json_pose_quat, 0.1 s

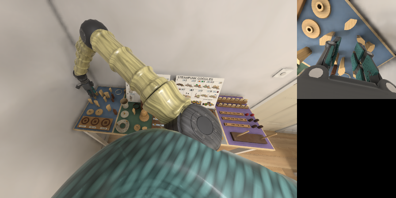R 910 -205 119, -5 2 -100, 86 -51 -5, 38. Base. Camera 98 -59 848, 38 -47 -79, -78 -63 0
{"arm": {"position": [0.910, -0.205, 0.119], "rotation": [0.023, -0.869, -0.494, 0.015], "gripper": 0.038}, "base": [0.000, 0.000, 0.000]}

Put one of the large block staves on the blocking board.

{}
